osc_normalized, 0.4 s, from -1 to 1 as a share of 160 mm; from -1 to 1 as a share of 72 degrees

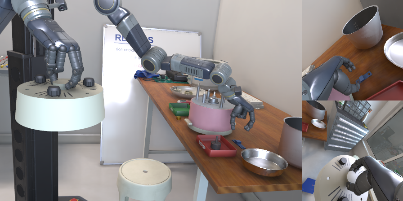R 408 -268 306, 0 0 -100, 99 15 0, 32, tips 14 23 124, 24 69 125, 7 71 125, -10 43 56, -22 42 51. L 637 418 75, 0 0 -100, -70 -72 0, 43, tips 15 -17 125, 24 -76 126, 7 -76 125, -10 -40 66, -21 -39 60. Base. Camera 927 -674 460, -53 80 -28, 81 58 9

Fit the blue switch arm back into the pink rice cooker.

[0.000, 0.000, 0.000, 0.000, 0.000, 0.000, 0.65, 0.007, -0.002, 0.001, 0.000, 0.000, 0.000, 0.000, 0.006, 0.001, 0.000, 0.000, 0.000, 0.000, 0.000, 0.000, 0.014, -0.002, -0.184, 0.000, -0.002, 0.023, 0.09, 0.000, 0.000, 0.000, 0.000, 0.000, 0.000, 0.000, 0.000, 0.000, 0.000, 0.000, 0.000, 0.000, 0.000, 0.000, 0.000, 0.000, 0.000]
